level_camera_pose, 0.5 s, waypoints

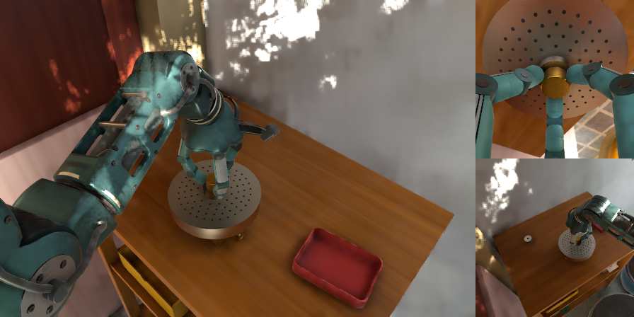R -39 467 451, 0 100 0, -67 0 -74, 28, tips 0 -22 152, 20 11 152, -20 11 153. Camera 583, 0 68 73, 100 0 0
R490617363500600500433500426028t500500500i500500500m500500500

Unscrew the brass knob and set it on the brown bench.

R490617362500600500400500502034t500497500i502501500m497501499
